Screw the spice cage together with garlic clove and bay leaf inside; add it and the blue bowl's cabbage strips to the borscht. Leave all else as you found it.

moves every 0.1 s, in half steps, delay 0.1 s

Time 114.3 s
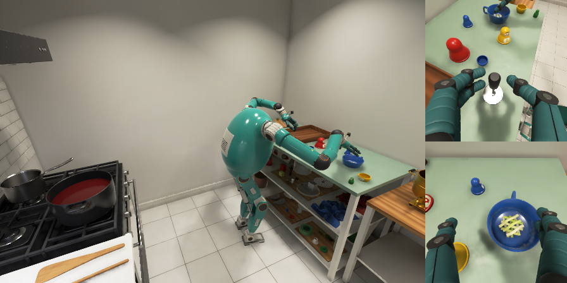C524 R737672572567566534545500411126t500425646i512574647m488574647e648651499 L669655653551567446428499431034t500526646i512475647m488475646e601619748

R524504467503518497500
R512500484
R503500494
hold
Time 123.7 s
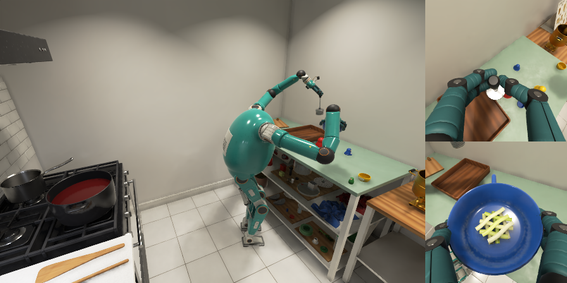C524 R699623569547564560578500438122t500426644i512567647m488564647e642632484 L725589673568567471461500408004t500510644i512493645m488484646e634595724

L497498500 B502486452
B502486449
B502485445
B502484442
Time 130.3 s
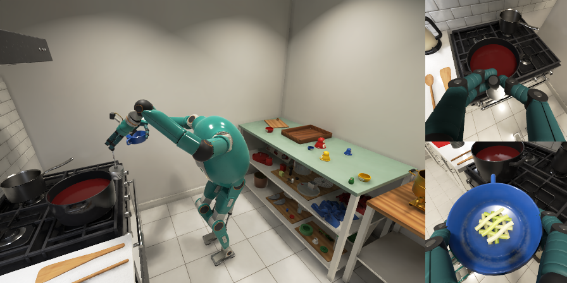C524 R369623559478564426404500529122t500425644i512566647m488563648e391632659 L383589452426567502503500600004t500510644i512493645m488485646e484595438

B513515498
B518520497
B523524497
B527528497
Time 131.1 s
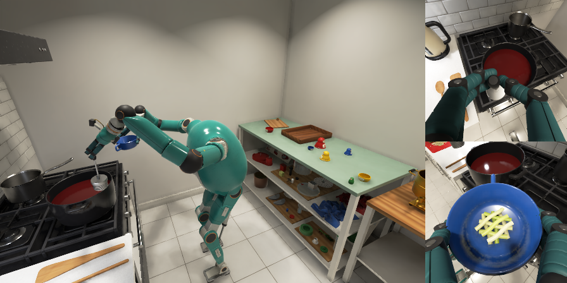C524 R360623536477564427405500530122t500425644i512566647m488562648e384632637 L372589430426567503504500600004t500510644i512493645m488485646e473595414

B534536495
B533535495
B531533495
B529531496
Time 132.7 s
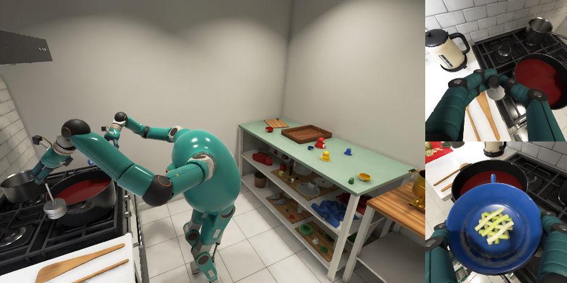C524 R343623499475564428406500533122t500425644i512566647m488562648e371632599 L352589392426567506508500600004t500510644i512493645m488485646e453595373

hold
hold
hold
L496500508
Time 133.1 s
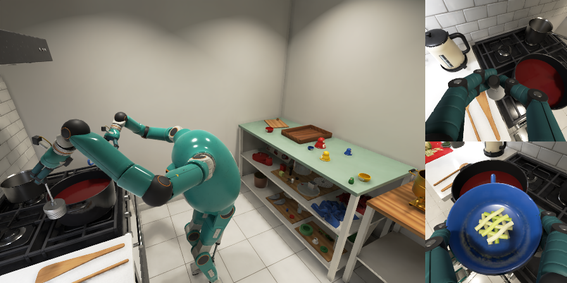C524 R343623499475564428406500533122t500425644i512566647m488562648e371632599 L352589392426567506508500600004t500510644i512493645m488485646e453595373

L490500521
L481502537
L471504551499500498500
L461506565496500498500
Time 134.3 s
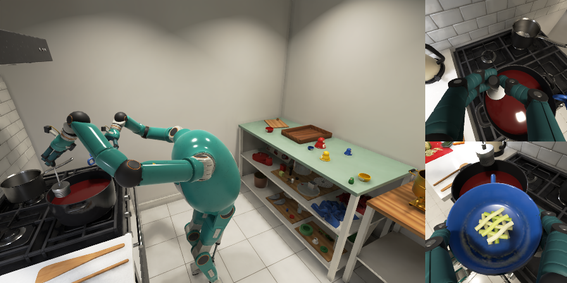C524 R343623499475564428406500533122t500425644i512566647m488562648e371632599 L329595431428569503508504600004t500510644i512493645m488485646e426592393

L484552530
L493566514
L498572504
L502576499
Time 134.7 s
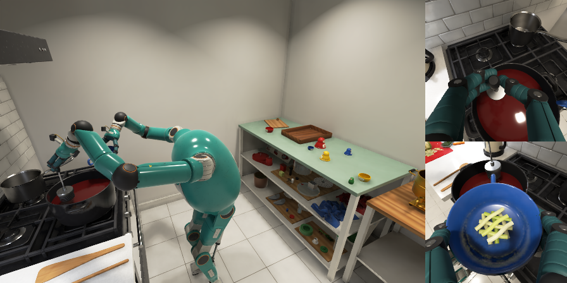C524 R343623499475564428406500533122t500425644i512566647m488562648e371632599 L325608437428570502507504600004t500511644i512493645m488485645e421596395

L503572501
L501560502
L501550502
L503532501
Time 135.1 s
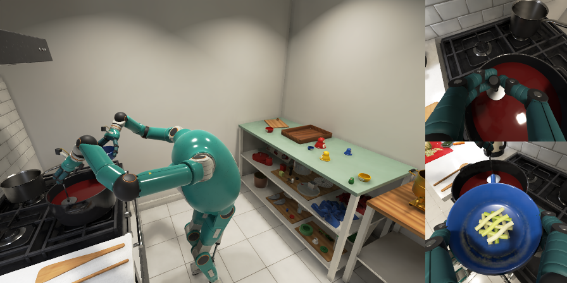C524 R343623499475564428406500533122t500425644i512566647m488562648e371632599 L325623437428570502507504600004t500511644i512494645m488485645e422604391

L502520499
L500508500
L500504500
hold
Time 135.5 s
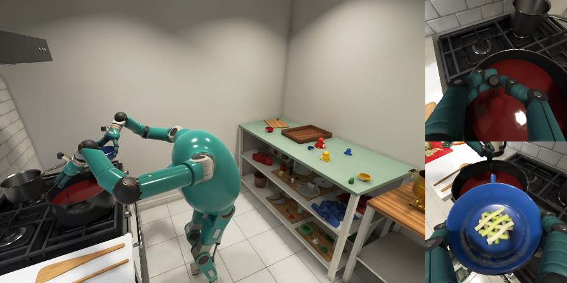C524 R343623499475564428406500533122t500425644i512566647m488562648e371632599 L325627437428570502507504600004t500511644i512494645m488485645e422607390

hold
hold
hold
L501498502
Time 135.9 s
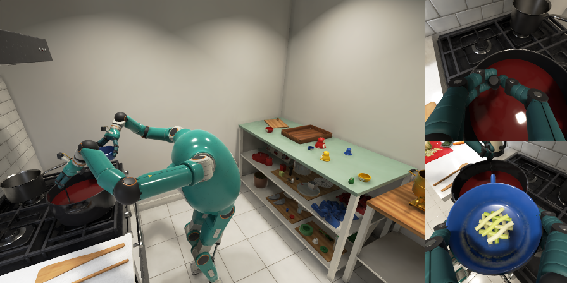C524 R343623499475564428406500533122t500425644i512566647m488562648e371632599 L325627437428570502507504600004t500511644i512494645m488485645e422607390

hold
L501498502
hold
hold
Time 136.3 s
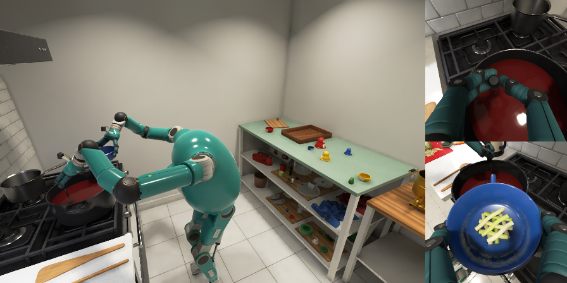C524 R343623499475564428406500533122t500425644i512566647m488562648e371632599 L325627437428570502507504600004t500511644i512494645m488485645e422607390

L500500500
L500506500
L501510502
L501510502
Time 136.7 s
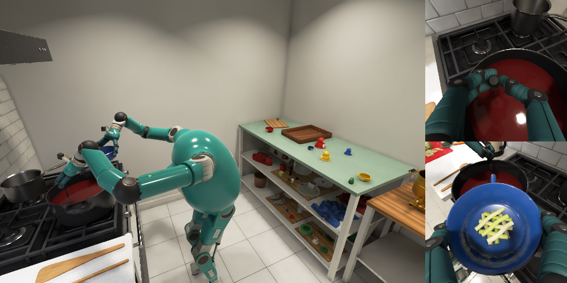C524 R343623499475564428406500533122t500425644i512566647m488562648e371632599 L325628437428570502507504600004t500511644i512494645m488485645e422607390

L502508499
L502510499
L500510500
L500512500
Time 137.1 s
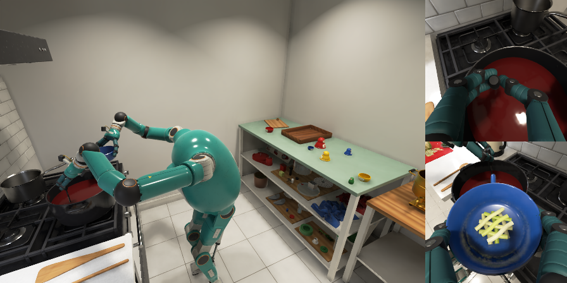C524 R343623499475564428406500533122t500425644i512566647m488562648e371632599 L325630437428570502507504600004t500511644i512494645m488485645e423609390

L501512502
L500498500
L500498500
hold
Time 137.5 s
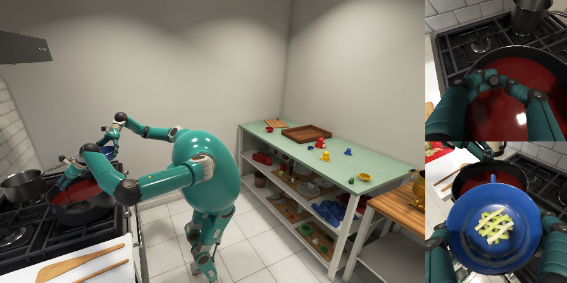C524 R343623499475564428406500533122t500425644i512566647m488562648e371632599 L325631437428570502507504600004t500511644i512494645m488485645e422609390

hold
hold
hold
Lt500484493i500505498m500522489
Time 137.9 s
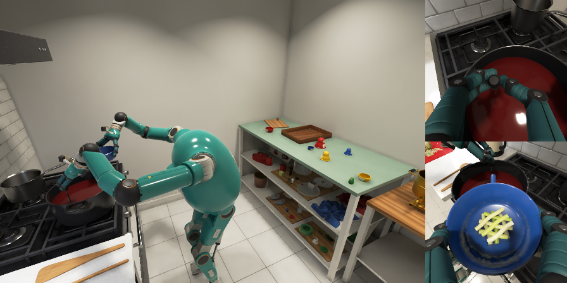C524 R343623499475564428406500533122t500425644i512566647m488562648e371632599 L325631437428570502507504600004t500511644i512494645m488485645e422609390

L502498499t500495498i500502499m500508497
L502496499t500501500i500499500m500499500
L503494501t500502500i500498500m500498500
L504492499t500503500i500497500m500497500
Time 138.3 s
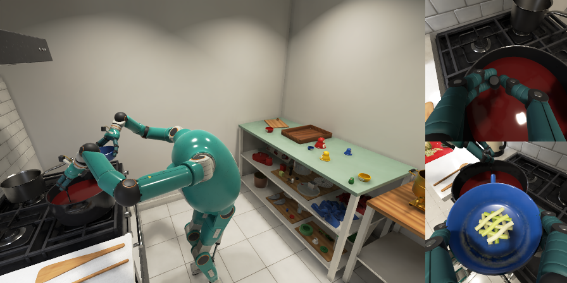C524 R343623499475564428406500533122t500425644i512566647m488562648e371632599 L326630437428570502507504600008t500513645i512492645m488483646e422608390

L509488499t500504500i500496500m500496500
L516480499t500513500i500484501m500487500
L525472498t500518501i500478501m500483501
R500500493 L539464490t500516501i500480501m500487501
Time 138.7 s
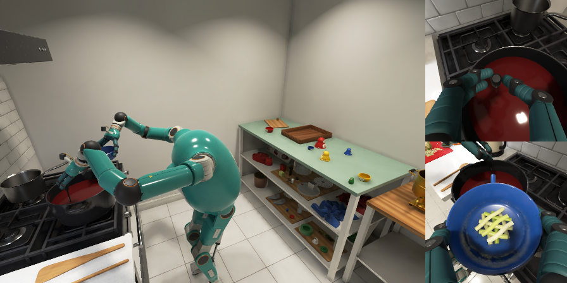C524 R343623499475564428406500533122t500425644i512566647m488562648e371632599 L329626437428569502507504600031t500524645i512479646m488473646e424606388

R500502483500498500500 L554460480501498497500m500495500
R501504466500496500500 L566460470501496497500t500504500m500499500
R499506452500494500500 L577462460501494497500
R498508436500492500500 L585464450502494496500
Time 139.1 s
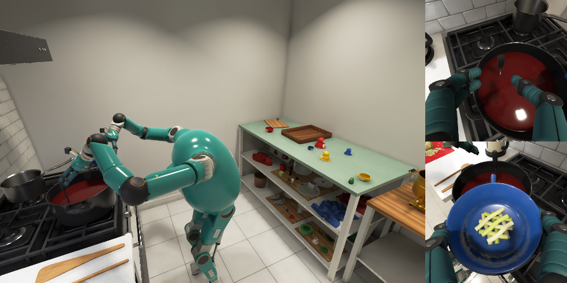C524 R343624492477564427405501531122t500425644i512566647m488562648e367633593 L343617431429570500505504600049t500534646i512468647m488467646e434602381

R497510425500490500500 L592466443502494496500
R497510417500488500500 L595468441502492496500
R498512415500488500500 L597470440502492496500
R501510420499490496500 L595470441502492496500
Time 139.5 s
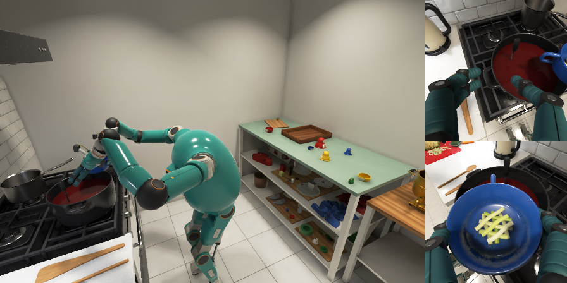C524 R343627476483565426403501523122t500425644i512566647m488562648e363634582 L361611420430571498500502600049t500534646i512467647m488467646e448599374

R505508429499492491500 L594468439502492496500
R510504443500496483500 L591470441502492496500
R515500458501500473500i500469503m500468502 L584472446502492496500
R519494475501502463500 L571476455502494496500
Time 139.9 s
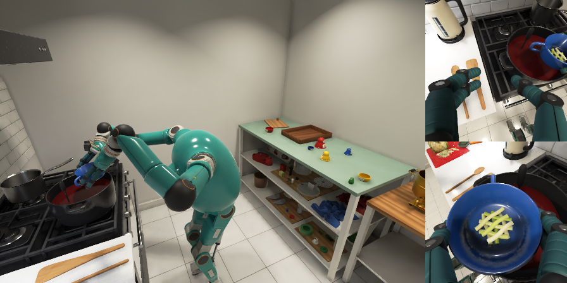C524 R345628461495567426403514519122t500425644i512566647m488562648e359634564 L384603405432573495493501600049t500534646i512467647m488467646e476596368

R523490487503506454500 L556482465502496496500
R523486494503508450500 L539488476501496497500
R521484495500508447500 L526492485
R519484497500508447500 L512496492
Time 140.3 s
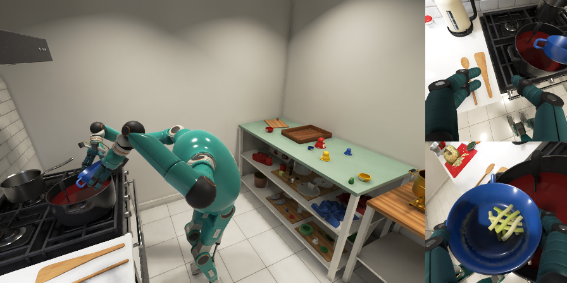C524 R350626459513567426413543523122t500425644i512565647m488562648e358634560 L393601400433574494490500600049t500534646i512467647m488467646e486595369

R517486496500508447500
R511486495500506450500
R509488496498506451500
R505490497499506455500
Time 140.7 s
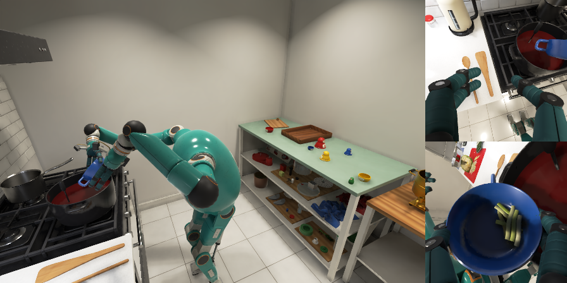C524 R354623458536555425442576528122t500425644i512566647m488562648e359637555 L394600399433574494490500600049t500534646i512467647m488467646e488595369

R499492496498506461500
R493494497498506465500
R492496498498506468500
R489496498497504471500
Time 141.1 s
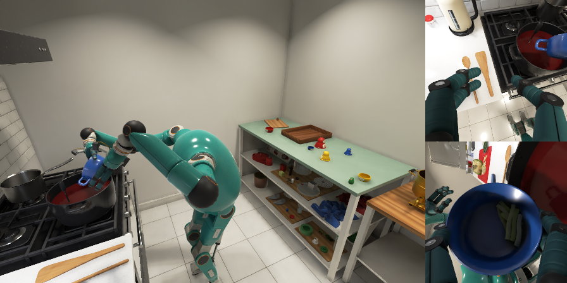C524 R353622457545544423464588529122t500425644i512566647m488562648e359640554 L394600399433574494490500600049t500534646i512467647m488467646e488595369

R487498499497504471500
R487498499497504471500
R486498500495504472500
R486498500495504472500
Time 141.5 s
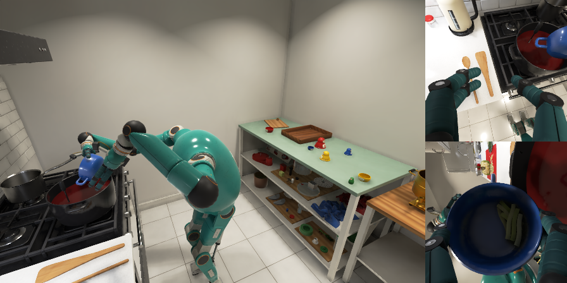C524 R351621456551532420485595528122t500425644i512566647m488562648e360643553 L394600399433574494490500600049t500534646i512467647m488467646e488595369

R486500500497506471500
R486500500495506472500
R486500500497504473500
R486502500495504472500
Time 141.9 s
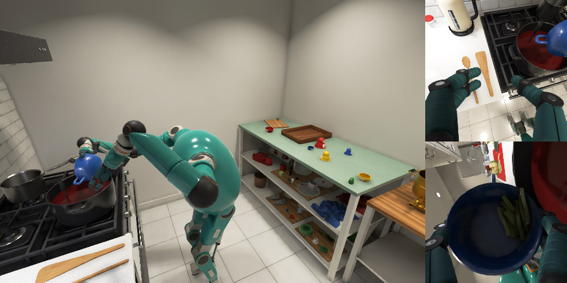C524 R347621456554516417510596525122t500425644i512566647m488562648e362648552 L394600399433574494490500600049t500534646i512467647m488467646e488595369

R486502500495504472500
R486502500495504472500
R484500501495504472500
R485502503494504473500
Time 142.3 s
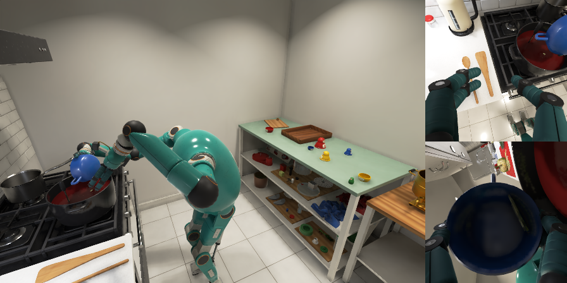C524 R344621456553501415531593521122t500425644i512566647m488562648e363653551 L394600399433574494490500600049t500534646i512467647m488467646e488595369

R487502502495504475500
R488500501495504479500
R491498501496504483500
R496500501498502487500
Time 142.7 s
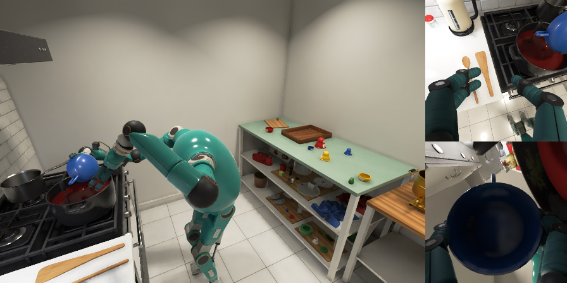C524 R341621457550491414545588517122t500425644i512566647m488562648e365656551 L394600399433574494490500600049t500534646i512467647m488467646e488595369

R498498501497500492500
R500498500498500497500
hold
hold
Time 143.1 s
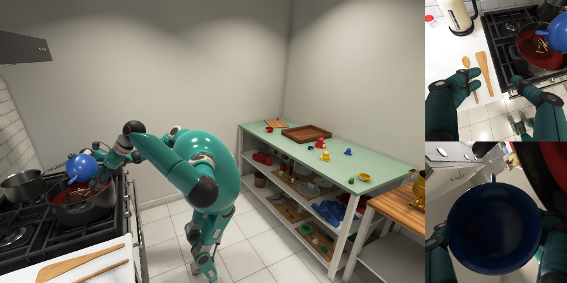C524 R341621457549487414550585516122t500425644i512566647m488562648e366658551 L394600399433574494490500600049t500534646i512467647m488467646e488595369

hold
hold
hold
L499500498
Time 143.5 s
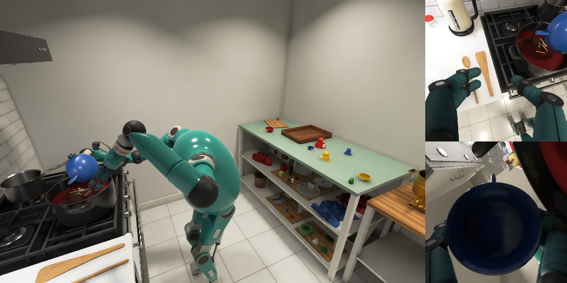C524 R341621457549487414550585516122t500425644i512566647m488562648e366658551 L394600399433574494490500600049t500534646i512467647m488467646e488595369

hold
hold
hold
hold
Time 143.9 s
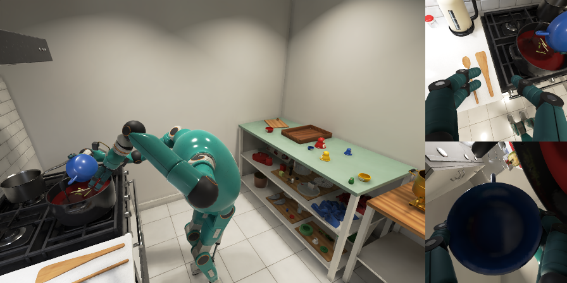C524 R341621457549487414550585516122t500425644i512566647m488562648e366658551 L394600399433574494490500600049t500534646i512467647m488467646e488595369

hold
hold
hold
hold
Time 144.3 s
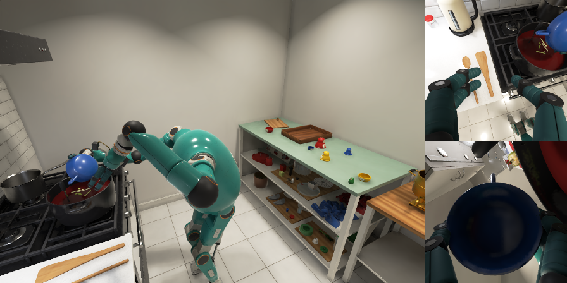C524 R341621457549487414550585516122t500425644i512566647m488562648e366658551 L394600399433574494490500600049t500534646i512467647m488467646e488595369

hold
hold
hold
hold
